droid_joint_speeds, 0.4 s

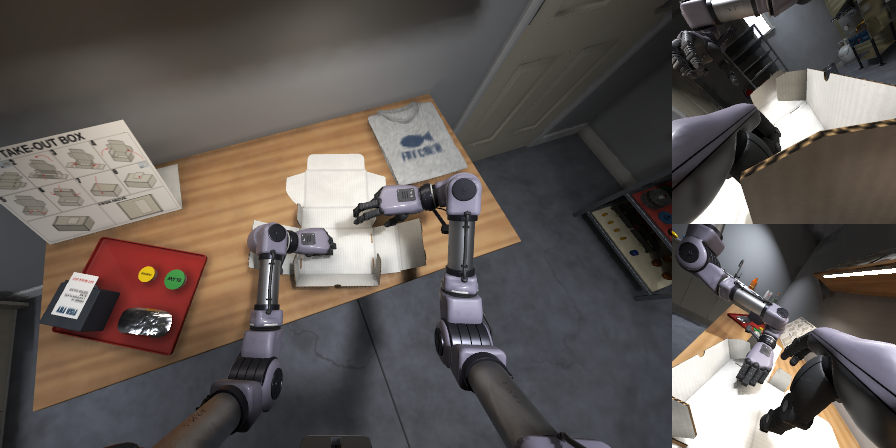R joints 19 6 99 73 -103 -62, 476 -100 172, -4 44 -90, 0 90 44, 82, tips 15 0 124, 25 96 126, 5 97 125, -11 40 66, -27 37 60. L joints 7 -10 89 46 -87 -83, 431 28 10, 5 -33 -94, -9 94 -33, 4, tips 14 -24 107, 22 -42 64, 5 -44 74, -11 -40 67, -27 -37 60. Torso joints 601. Base. Head 0 69. Camera 217 0 808, 37 0 -93, 0 -100 0

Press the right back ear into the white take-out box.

[0.25, -0.08, -0.44, -0.27, -0.10, -0.15, 0.48, 0.000, 0.036, 0.000, -0.003, -0.035, 0.001, 0.000, -0.036, 0.000, 0.000, 0.000, 0.000, 0.000, 0.000, 0.000, 0.00, 0.00, 0.00, 0.00, 0.00, 0.00, 0.91, 0.000, 0.000, 0.000, 0.000, 0.000, 0.000, 0.000, 0.000, 0.000, 0.000, 0.000, 0.000, 0.000, 0.000, 0.000, 0.000, 0.000, 0.000, 0.000, 0.00, 0.00]
